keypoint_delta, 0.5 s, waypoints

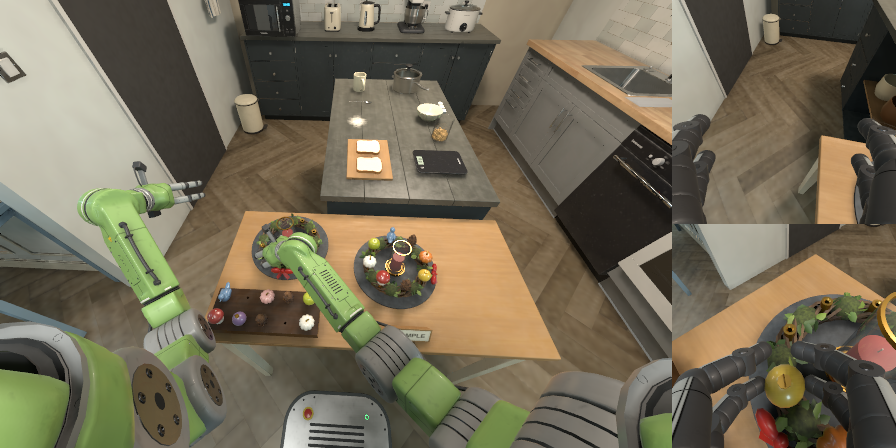R -222 690 452, -52 71 48, 67 0 74, 16, tips 18 -18 144, 18 14 144, -18 26 146, -18 -25 146. L -487 511 545, -11 58 81, 99 0 13, 126, tips 18 74 147, 18 -74 147, -18 -74 147, -18 74 147. Base. Head 3 50. Camera 1601, 0 77 63, 100 0 0

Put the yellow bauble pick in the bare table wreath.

R501502499475498476522498528t500485502i500520503m500509500r500490500 L500500500 B500500500
